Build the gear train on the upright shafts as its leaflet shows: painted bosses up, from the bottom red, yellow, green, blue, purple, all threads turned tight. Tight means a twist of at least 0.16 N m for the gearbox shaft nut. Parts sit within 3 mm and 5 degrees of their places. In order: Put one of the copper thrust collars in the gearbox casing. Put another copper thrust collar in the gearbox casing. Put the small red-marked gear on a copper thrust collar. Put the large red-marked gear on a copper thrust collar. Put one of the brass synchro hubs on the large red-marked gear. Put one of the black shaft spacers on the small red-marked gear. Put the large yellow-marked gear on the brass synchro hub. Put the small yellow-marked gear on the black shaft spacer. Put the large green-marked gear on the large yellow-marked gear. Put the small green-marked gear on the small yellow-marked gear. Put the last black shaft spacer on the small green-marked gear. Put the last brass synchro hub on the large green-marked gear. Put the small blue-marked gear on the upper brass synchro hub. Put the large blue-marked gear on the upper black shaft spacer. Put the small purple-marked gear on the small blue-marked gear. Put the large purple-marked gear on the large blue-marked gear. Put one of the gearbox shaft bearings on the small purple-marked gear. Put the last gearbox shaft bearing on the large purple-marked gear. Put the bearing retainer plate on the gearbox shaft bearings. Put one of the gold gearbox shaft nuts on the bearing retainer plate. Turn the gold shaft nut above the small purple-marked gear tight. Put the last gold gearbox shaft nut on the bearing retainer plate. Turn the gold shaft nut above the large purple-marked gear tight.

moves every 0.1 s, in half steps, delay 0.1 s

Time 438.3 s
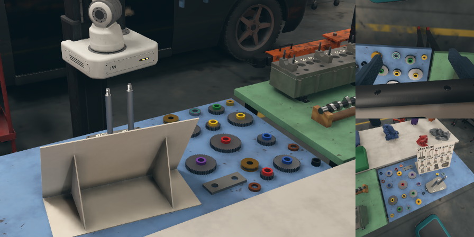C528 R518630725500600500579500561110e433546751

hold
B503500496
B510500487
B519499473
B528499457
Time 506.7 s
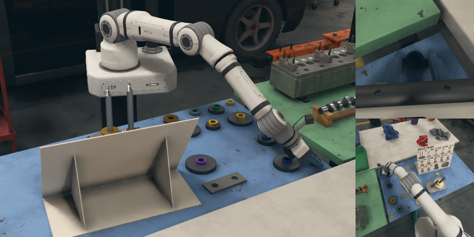C528 R619720586574567510514500401038e517633636

hold
hold
hold
hold
R496484499
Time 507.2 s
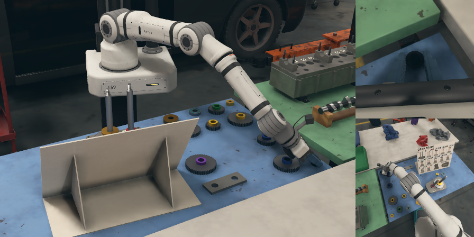C528 R619720586574567510514500401028e517633636

R488464502500496500500
R467446507500488500500
R443440513501480502500
R420438519501474502500
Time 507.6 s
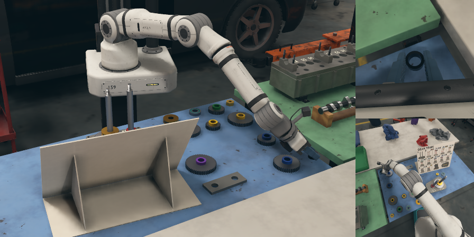C528 R614712587573567514519499402028e515626636

R402440523500468500500
R392442525502466499500
R388446524503466501500
R388450524501464502500
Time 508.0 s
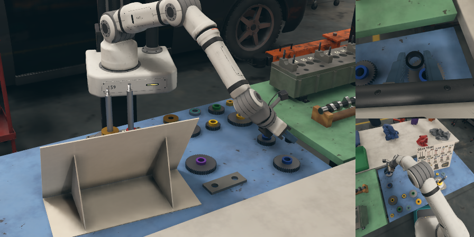C528 R592699592569566530541499409028e505608634

R387450522501464502500
R387452522501464502500
R387452522501464502500
R386450521503464501500
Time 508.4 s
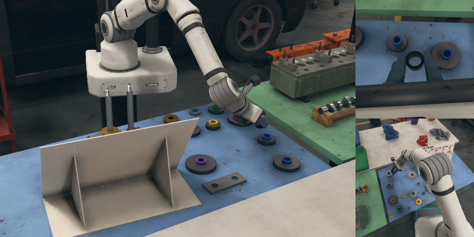C528 R568688596558567546563499422028e494596633

R385450521503464501500
R384452519501464502500
R384450519500464500500
R384450519501464502500
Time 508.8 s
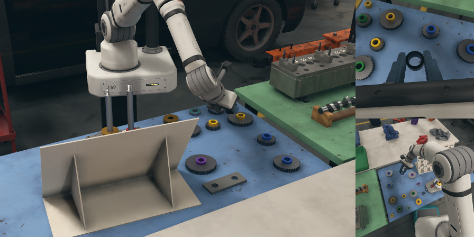C528 R543677600544567559581499441028e483586633

R384452519503464501500
R384454519503462501500
R381454518501462502500
R381454518501464502500
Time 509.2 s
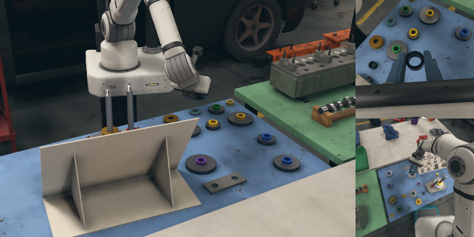C528 R518667604527567569593499464028e474579636

R382454520501464502500
R380458521501462502500
R380462521501460502500
R379470523501460502500
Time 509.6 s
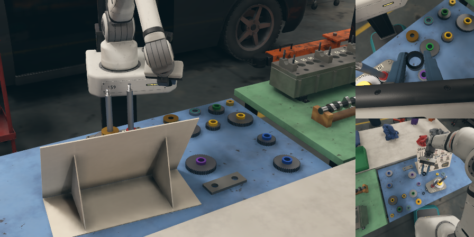C528 R492658608508567574600499490028e465572641

R381478524501462502500
R398494523503464501500
R420512519503470501500
R452524515501478502500
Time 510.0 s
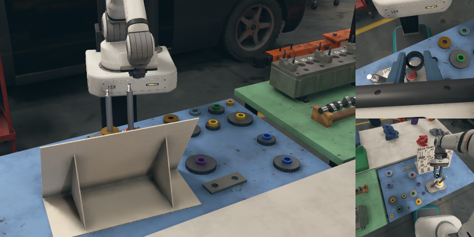C528 R469655613488567574599499517028e459566646

R476526510498486501500
R491518505
R498506501500498500500
hold
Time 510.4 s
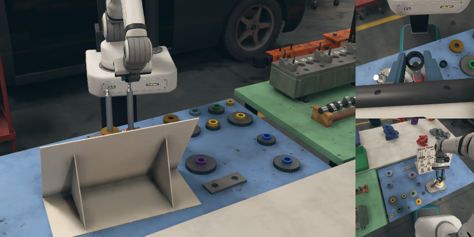C528 R464659614482567572597500525028e458566646

R500500500
hold
R500508500
R500518500
R500526500
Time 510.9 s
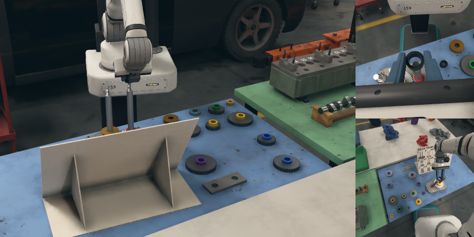C528 R464660614481567572597500525028e458566646

R500528500
R500528500
R500530500
R500534500
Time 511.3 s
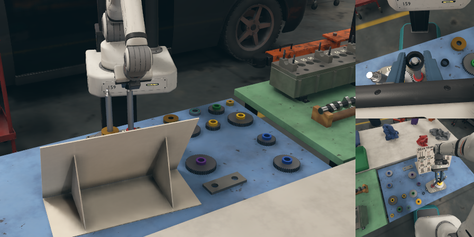C528 R464666614481567572597500525028e459568643

R500540500
R500556500
R500570500
R500578500
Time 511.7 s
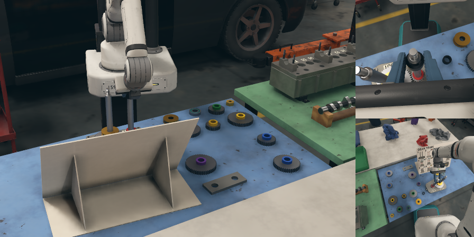C528 R464676614481567572597500525028e460573638

R500580500
R500580500
R500574500
R500558500
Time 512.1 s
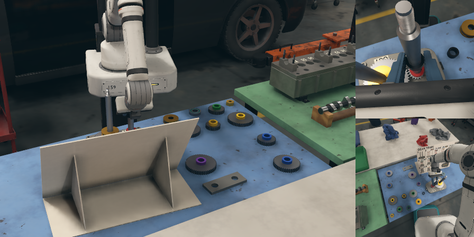C528 R464693614481566572597500525028e462582629

R500542500
R500528500
R500518500
hold
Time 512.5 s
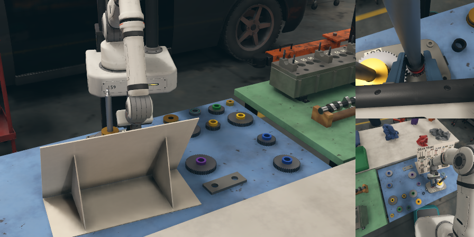C528 R464704614481567572597500525028e463588625

R500504500
hold
hold
R500500500
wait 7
R500500500500500500510
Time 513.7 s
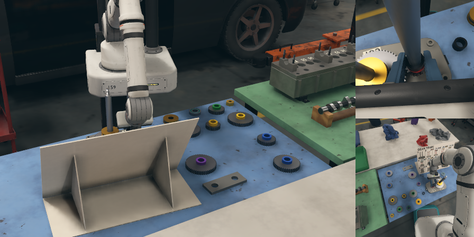C528 R464704614481567572597500525028e463589624

hold
hold
hold
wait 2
R502496493
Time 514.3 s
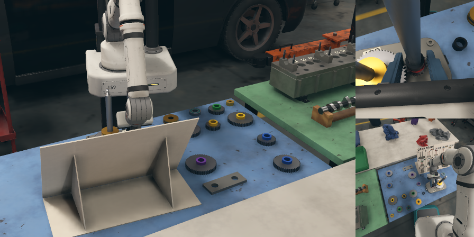C528 R464704614481567572597500525038e463589624

R504490486
R508486480
R514480478
R529478479
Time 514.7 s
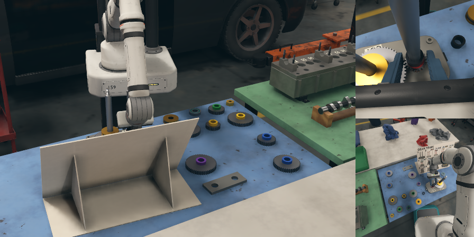C528 R465702612481567572597500525038e463589624

R543478485
R552484492
R558488501500500500509
R570490512
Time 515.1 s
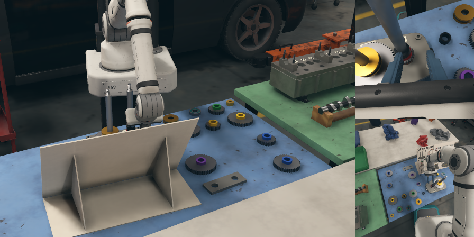C528 R473698608481567572597500525038e468589625

R584490522
R598492532
R607492539
R609494547
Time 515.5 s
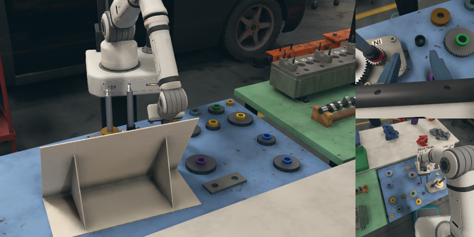C528 R491696613481567572597500526047e477589629

R609496551
R608498554
R608500555
R607502558499500498500
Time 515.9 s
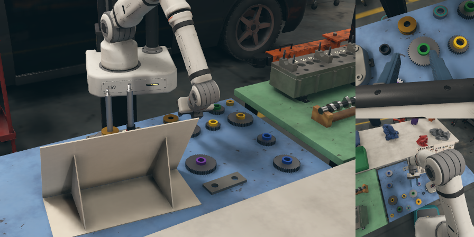C528 R515695624480567572597500526047e491589636

R605504559
R605506559
R605510559
R604514561
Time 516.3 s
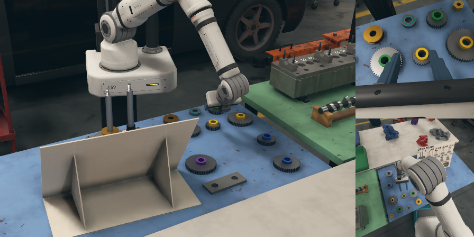C528 R538696637480567571596500526047e503592643

R599520561
R582526554
R562532544
R536532532
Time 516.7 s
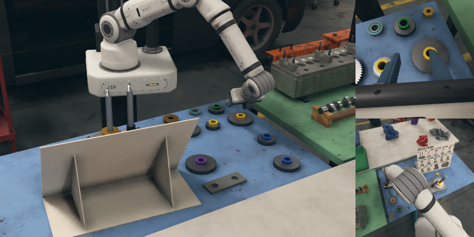C528 R559700650480567572596500526047e515598650

R516528522
R504516511
hold
hold
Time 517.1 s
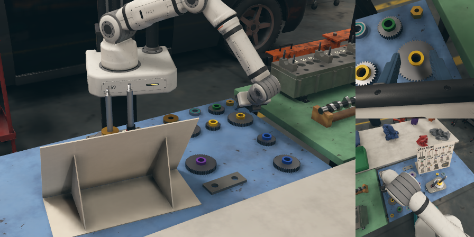C528 R564706655481567572597500526047e519603652

hold
R498518507
R497536516
R496540520
